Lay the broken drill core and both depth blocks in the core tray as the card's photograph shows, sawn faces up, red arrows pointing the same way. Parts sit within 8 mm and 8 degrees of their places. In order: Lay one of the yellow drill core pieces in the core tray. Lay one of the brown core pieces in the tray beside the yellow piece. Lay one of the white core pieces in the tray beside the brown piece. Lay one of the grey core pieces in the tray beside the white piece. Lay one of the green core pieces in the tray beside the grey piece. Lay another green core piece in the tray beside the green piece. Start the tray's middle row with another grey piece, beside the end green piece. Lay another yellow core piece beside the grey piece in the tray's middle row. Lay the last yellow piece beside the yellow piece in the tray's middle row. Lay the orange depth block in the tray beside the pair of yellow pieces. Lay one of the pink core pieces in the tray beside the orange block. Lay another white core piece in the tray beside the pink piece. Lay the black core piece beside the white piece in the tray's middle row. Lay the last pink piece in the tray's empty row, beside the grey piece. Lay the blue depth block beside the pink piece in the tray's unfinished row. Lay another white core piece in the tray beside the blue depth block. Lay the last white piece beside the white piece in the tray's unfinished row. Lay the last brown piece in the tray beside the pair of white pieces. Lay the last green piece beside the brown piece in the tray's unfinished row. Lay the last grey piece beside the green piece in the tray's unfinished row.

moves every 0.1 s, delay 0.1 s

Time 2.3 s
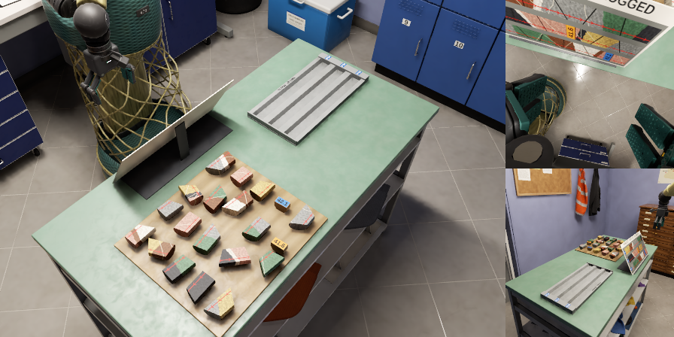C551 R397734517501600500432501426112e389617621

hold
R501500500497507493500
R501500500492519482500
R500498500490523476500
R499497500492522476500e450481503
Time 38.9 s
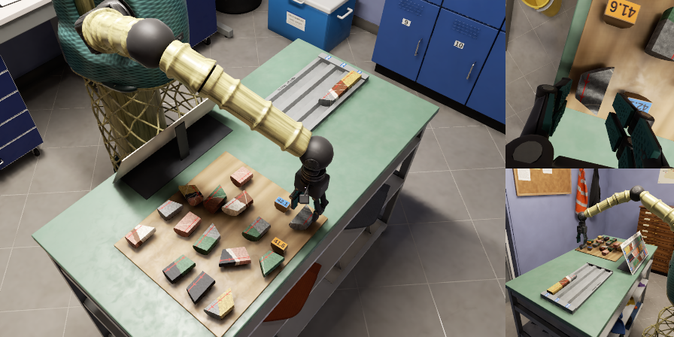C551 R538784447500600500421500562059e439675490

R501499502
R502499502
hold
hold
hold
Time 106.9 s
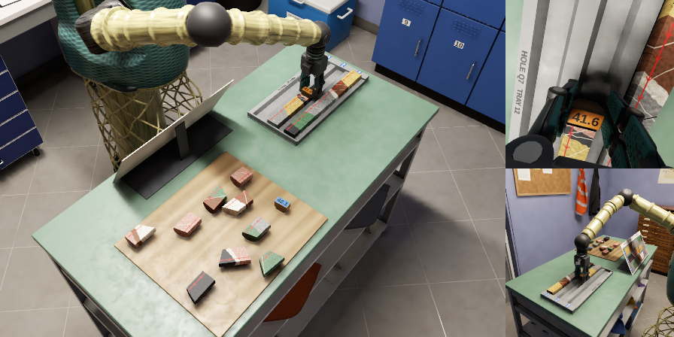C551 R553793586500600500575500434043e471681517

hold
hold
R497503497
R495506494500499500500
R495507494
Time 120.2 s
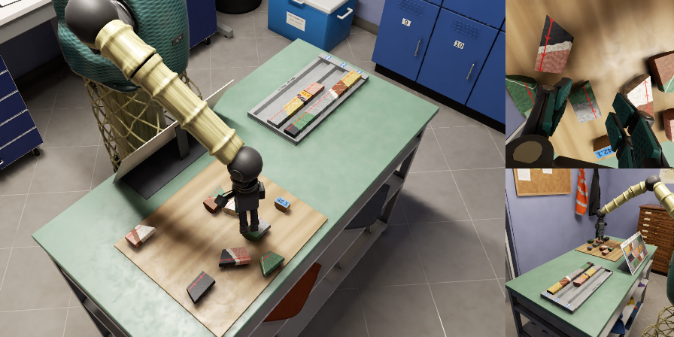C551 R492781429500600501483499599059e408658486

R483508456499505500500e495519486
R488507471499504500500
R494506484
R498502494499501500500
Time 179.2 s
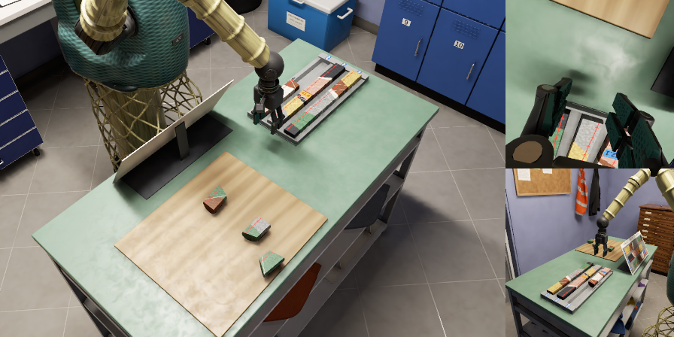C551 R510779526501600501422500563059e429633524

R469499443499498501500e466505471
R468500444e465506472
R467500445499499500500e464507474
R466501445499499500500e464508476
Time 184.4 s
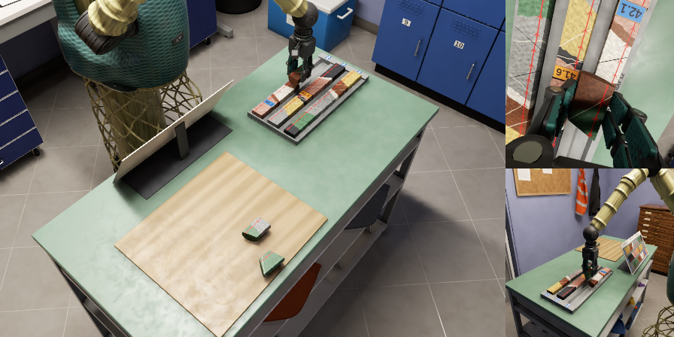C551 R544780598499600499424500565047e464638572

R512511531500501499500e516516507
R507510517e512513500
R503515506e512513495
R501521502501500500500
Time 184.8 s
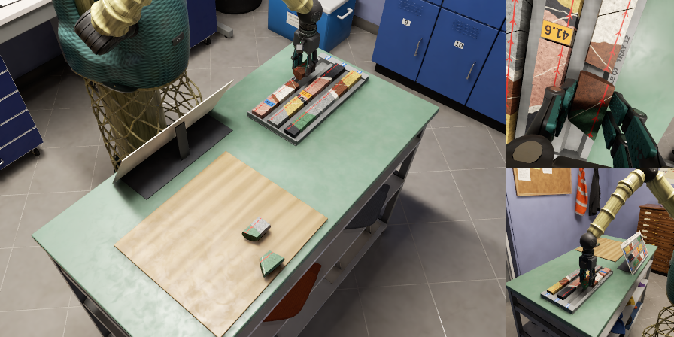C551 R548786607500600499425501566047e470644574

R500520500
R500512500
R500505500
hold
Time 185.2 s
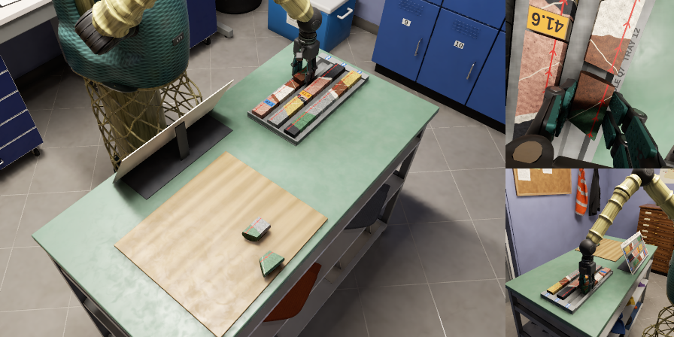C551 R548793607500600500425500566047e473648574

hold
hold
R496500497
R493501494500499499500
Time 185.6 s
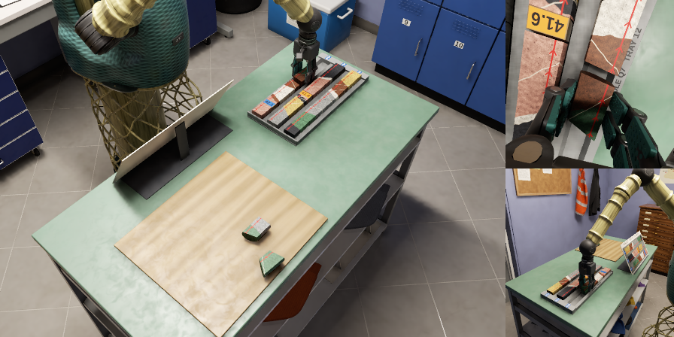C551 R547793607500600500425500566047e473648574

R494503494
R496504496500500500512
R498503499
hold
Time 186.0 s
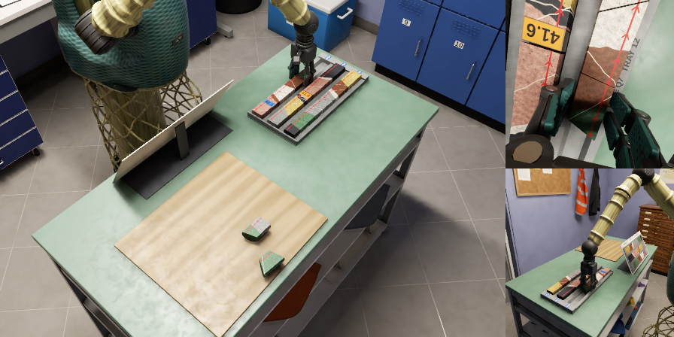C551 R545795605500600500425500566059e472647573

hold
R500498500
R500488500e495495494
R500478498
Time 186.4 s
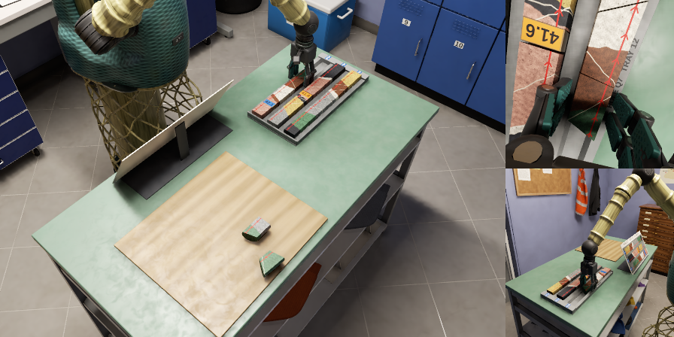C551 R545793605500600500425500566059e471646572

R498472490
R496472479
R494477462500501500500e480487470
R491485447e480491461
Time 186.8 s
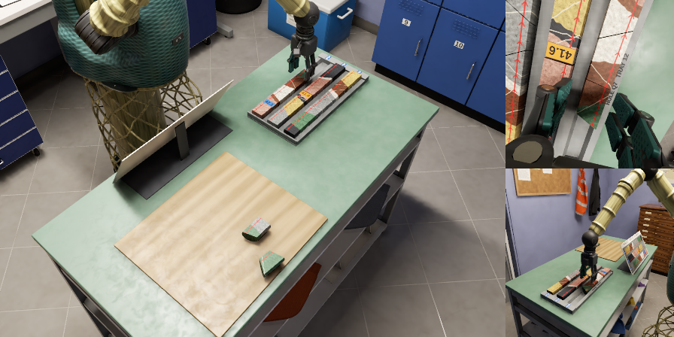C551 R544782598501600500425501566059e466641568

R490492438500501501500e480495459
R489497435500501500500e481498459
R488500435500502500500e481500460
R488500434e481501461
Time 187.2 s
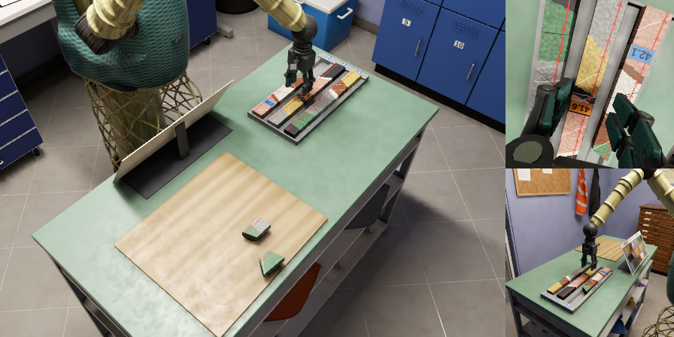C551 R539779567501600500426500568059e455639546

R489500434e481503462
R489500435499501500500e480505463
R489500435499502501500e480506464
R489499434e480507465
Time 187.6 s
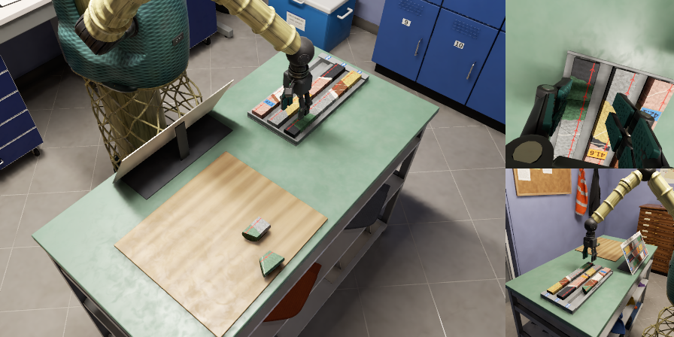C551 R534779542501600500427500569059e448640532

R489499434499501500500e479508466
R488500435499502500500e479509468
R489500434e480511469
R489500434500501500500e480513469
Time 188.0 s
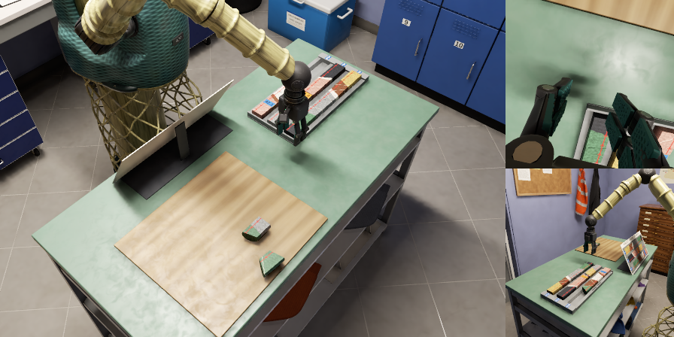C551 R529779509500600500429500570059e436645512

R489500435500502500500e481514471
R489499434e482515473
R489499435499501500500e483516474
R488500435e484517475
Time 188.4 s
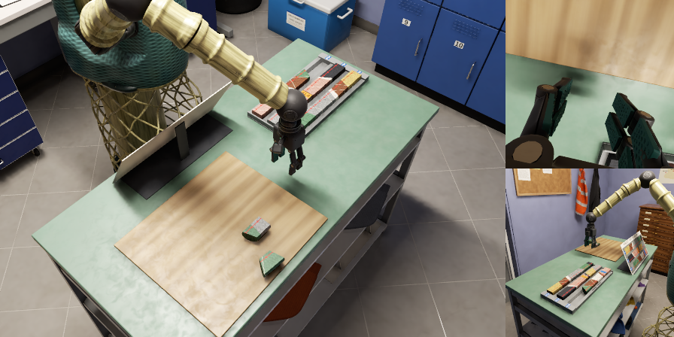C551 R524779479500600501430500572059e427653499

R488500434499501500500e486519476
R490500435499502500500e488520478
R490500435e491522479
R489501435499501500500e492524480
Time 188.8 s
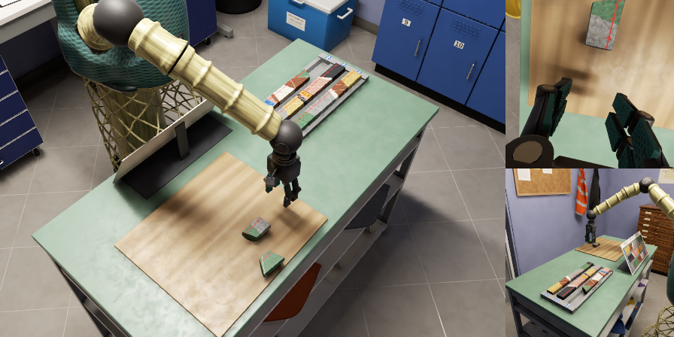C551 R519779450500600501432499573059e422662488

R489503436499501500500e495526481
R489505436499502500500e498528482
R491507443e501528485
R493508452e504527488
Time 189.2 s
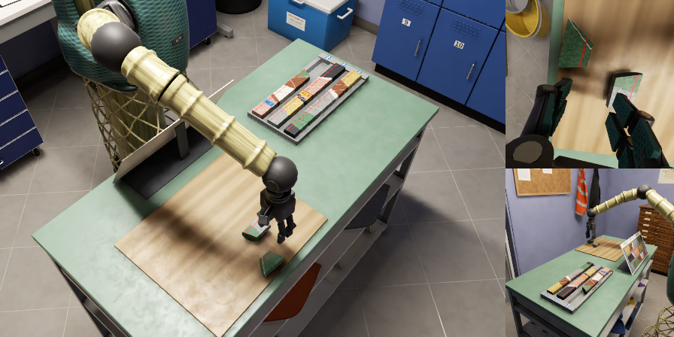C551 R513782422500600501433499574059e421675480

R496507468
R498505482
R500502494
hold
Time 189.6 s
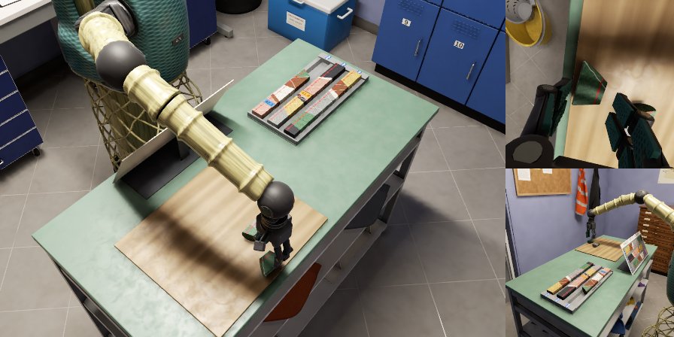C551 R512784412500600501433499575059e422681478

hold
hold
hold
R500500501500501500500
R500505501
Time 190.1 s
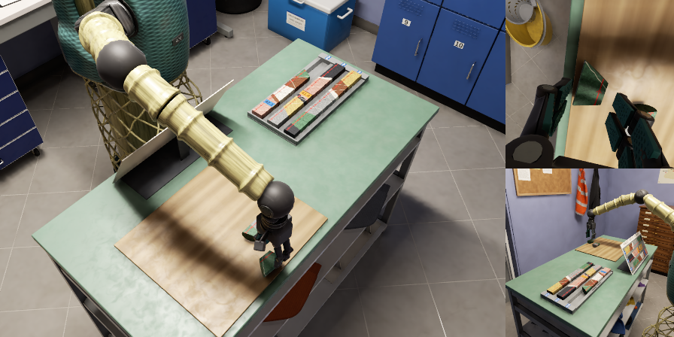C551 R512784412500600500433500575059e422681478

R500514500
R499520500
R500520500
R500515500499499499500
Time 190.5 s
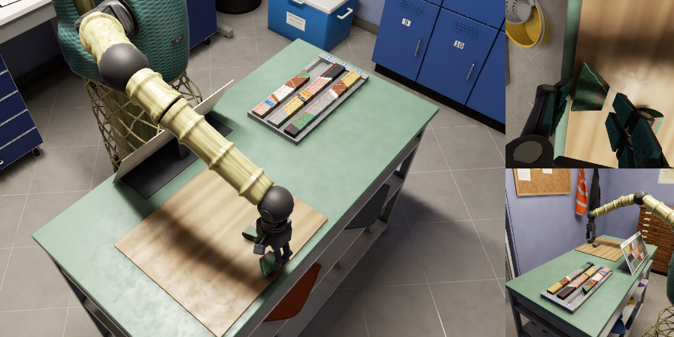C551 R512791412500600500434500575059e424685477

R500509501
R500505501500500500480
R500502501
hold
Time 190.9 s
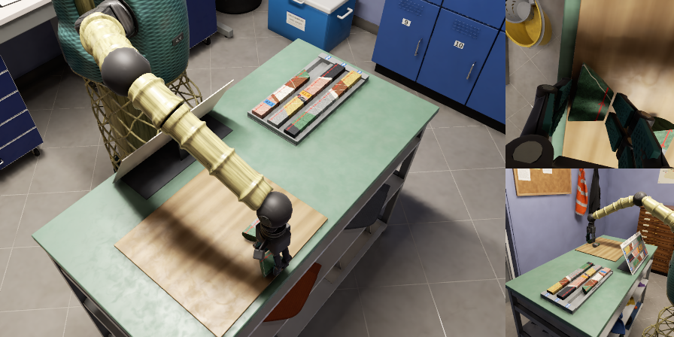C551 R512795412500600500433500575050e424686477

hold
R500494501e496499499
R500486501
R500476500
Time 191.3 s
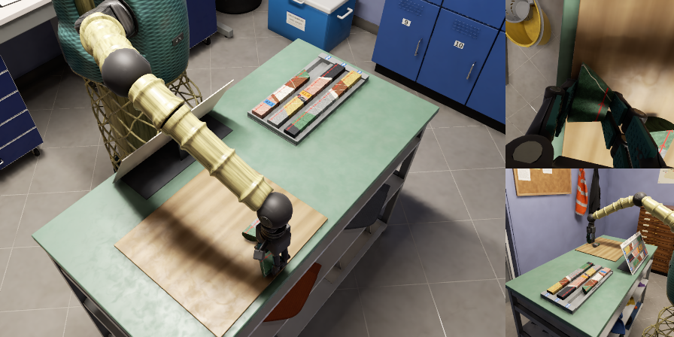C551 R512794412500600500433500575047e423685476

R500468501
R502467507
R504473515
R507480528e495479508
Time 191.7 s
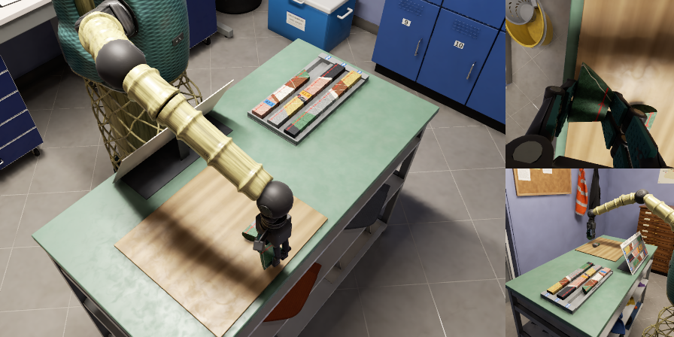C551 R512781413501600500433501575047e421677479

R510487544500499500500e496476511
R512492555e500474515
R514495561e504474517
R515497563500499500500e507476518
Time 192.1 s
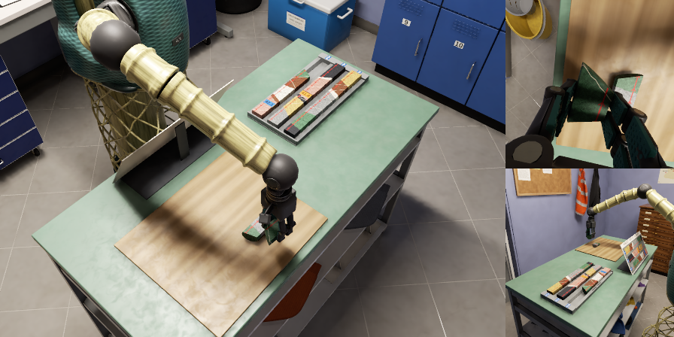C551 R516777430501600499433501574047e420669483

R515499563e509478519
R514499563501499500500e512480520
R514498563e514481522
R515499564501499501500e515483523
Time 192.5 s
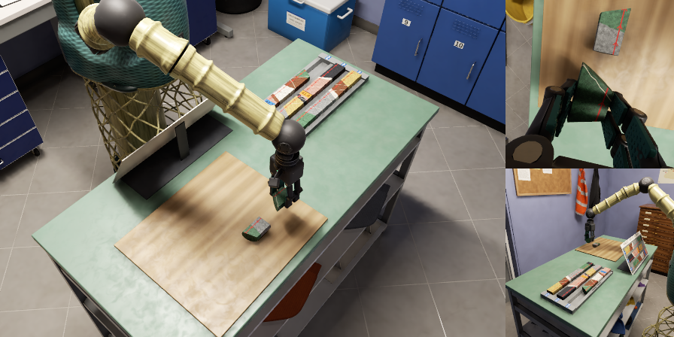C551 R523777461501600499432501573047e426656495

R515499563e517484523
R515499563500499500500e518484525
R515499563e518486526
R514499563501499500500
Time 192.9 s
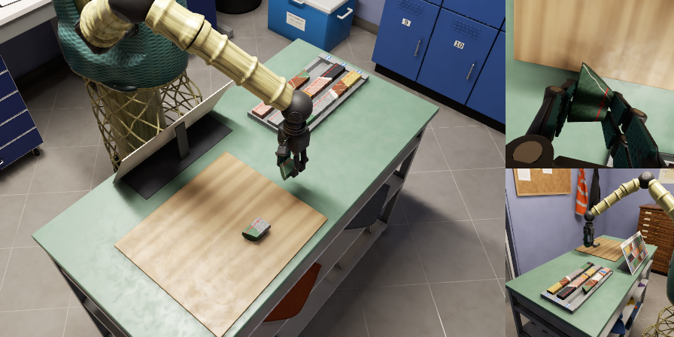C551 R530777489500600499431501572047e434649506

R514499562501498500500
R515499563e520490529
R515498563e520492529
R514499562500499500500e521492531
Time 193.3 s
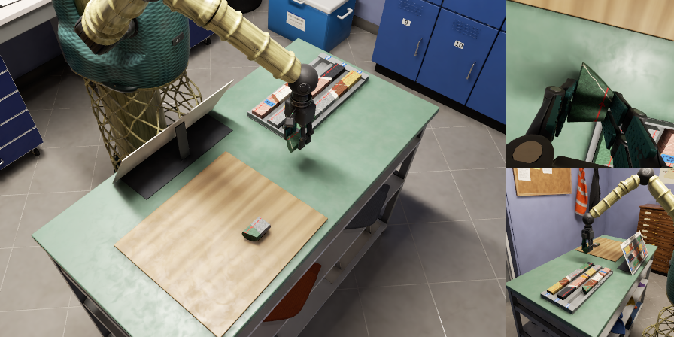C551 R536777516500600499429501571047e443644520

R514499562e521493533
R515499562501499500500e521495533
R515499563501499500500e521496534
R514499562e520497535
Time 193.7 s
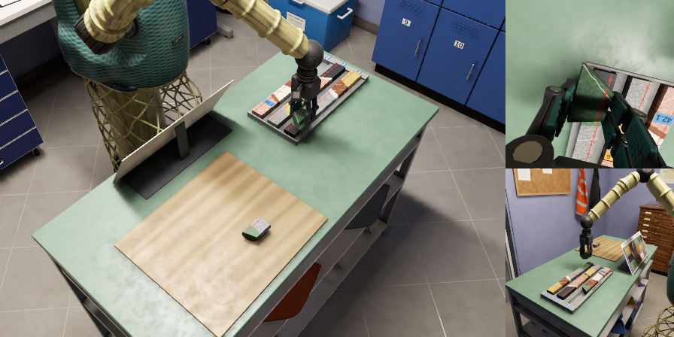C551 R542777544500600499429500570047e453642536

R514499562500499500500e519499535
R515499563e519501535
R515499562501499499500
R514500562501498499500
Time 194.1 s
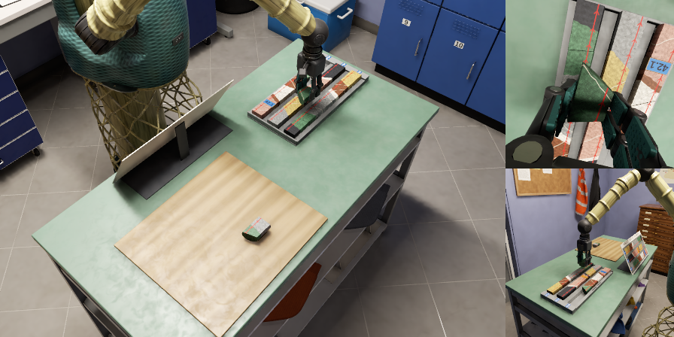C551 R549777572500600499428501569047e461642552

R514500562e518505538
R515502563500499500500e519508537
R515505561e519510538
R513509558e519514531
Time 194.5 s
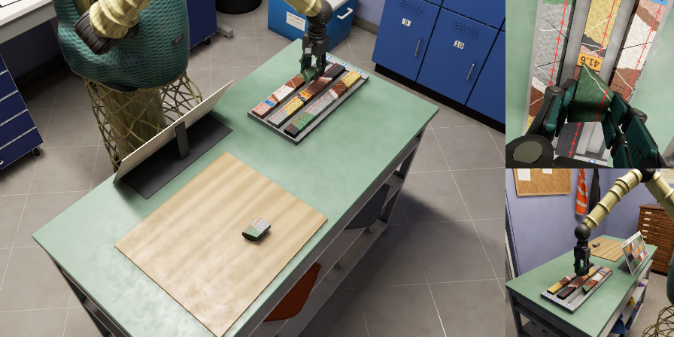C551 R555778599500600499426501568047e469645570

R511512552501499500500e520520516
R509512539e518522501
R506511523e514517496
R502513511e510512499
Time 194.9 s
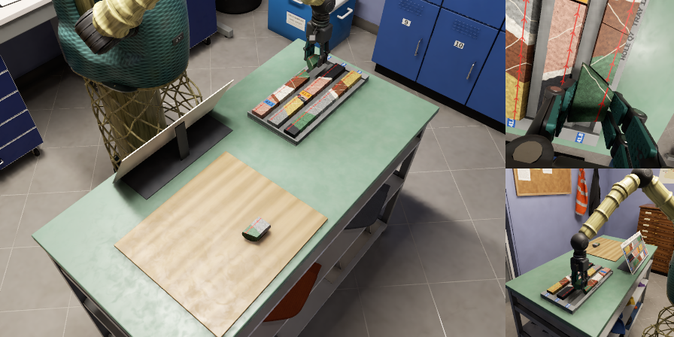C551 R560783620500600499426500567047e477653574

R500519505e510513497
R500521501e509514495
R500517499e506510497
R500509499e503505500
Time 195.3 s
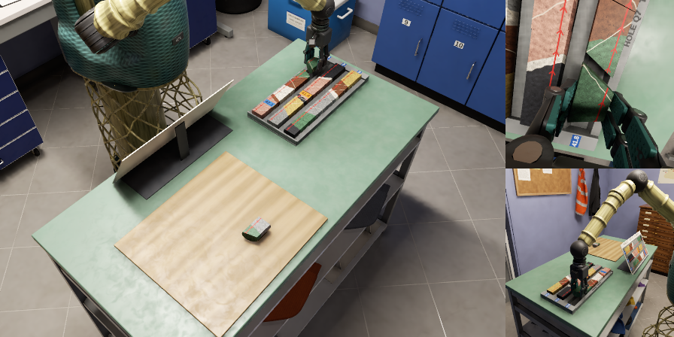C551 R560791621500600500426500567047e481659573

Re501501500
hold
hold
hold
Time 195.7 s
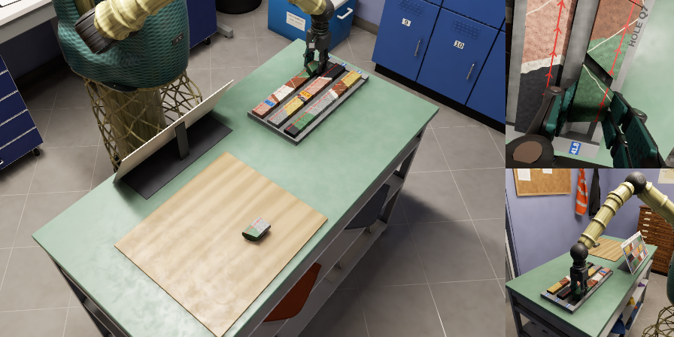C551 R560793621500600500426500567047e481659573

R496503497500499500500
R493506494
R495506494
R497505496500500500512
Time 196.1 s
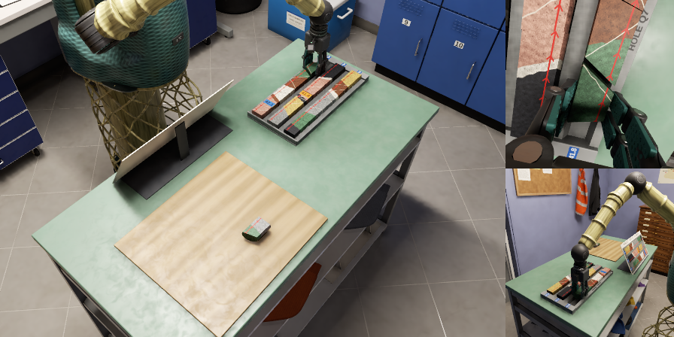C551 R559794620500600500425500566047e481659572

R498503498
hold
hold
R500498500
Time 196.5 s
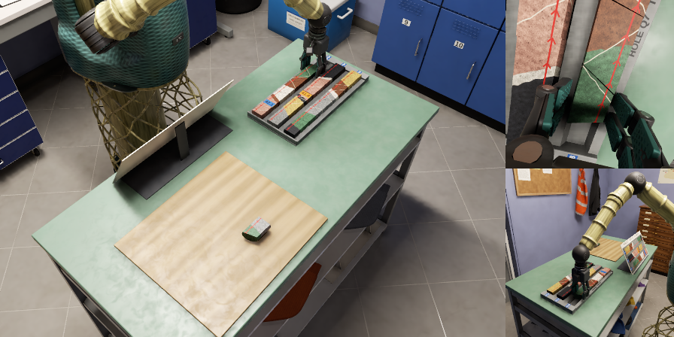C551 R558796619500600500425500566059e481659572

R500488500
R500477498e491489495
R497472491e487486488
R493472480e483483482
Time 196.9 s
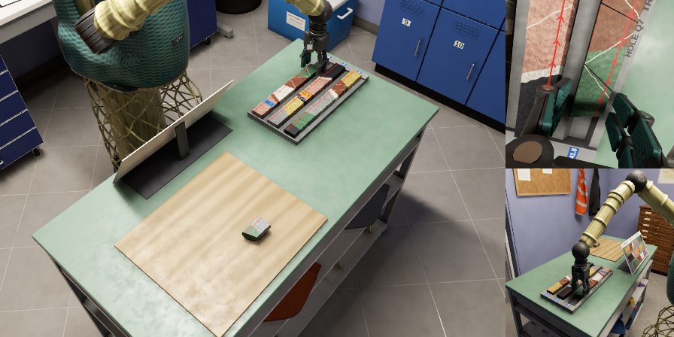C551 R558789618500600500425500566059e477655569

R489476464e480482472
R485481451e477483464
R482489443e476482472
R481496438
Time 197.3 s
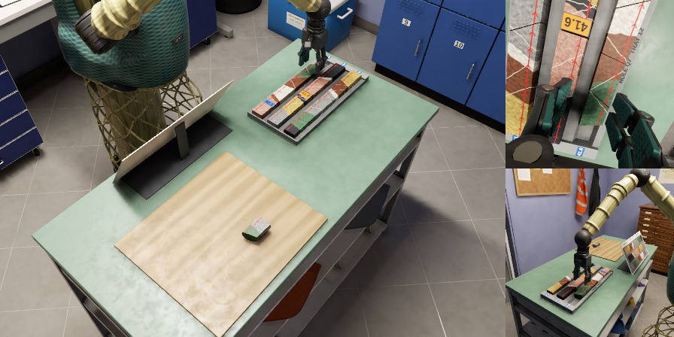C551 R552780601501600500425500566059e467646557

R481499439e478485480
R481500438
R481500438
R481500437e478496466
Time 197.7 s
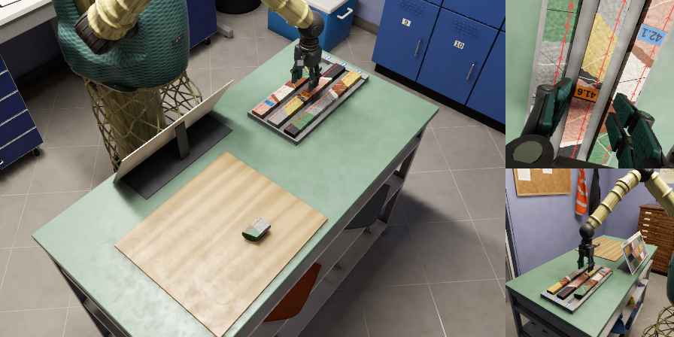C551 R544779573501600501425500566059e457641545

R481500437e476498464
R481499438499501500500e475500464
R481499439e475502465
R481499438e475503465
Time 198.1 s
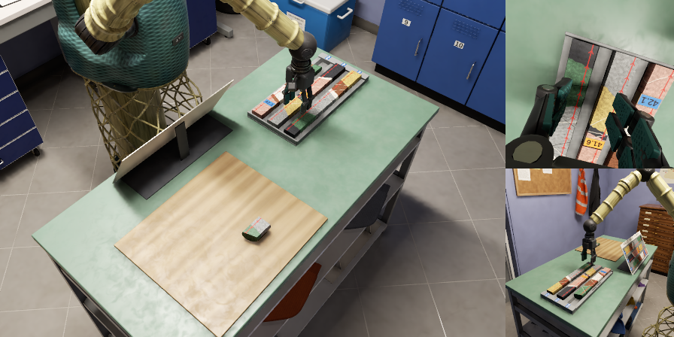C551 R535779545501600501425500567059e446641528

R481500437e474505466
R481500438e474506468
R481500438e474507469
R481499439e474508470
